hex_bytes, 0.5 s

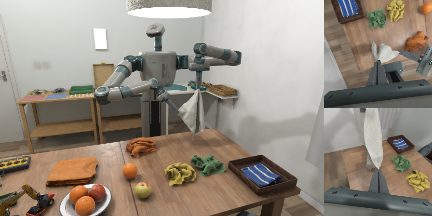R 108 462 1308, 66 73 -18, -25 -1 -97, 2. L 249 299 1339, 0 100 0, -98 0 -19, 2. Base. Camera 712, 0 32 95, 100 0 0

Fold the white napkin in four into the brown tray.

77580C6C78CD6266DBFFF74A77D8ED8177FEBD1FFF800800800
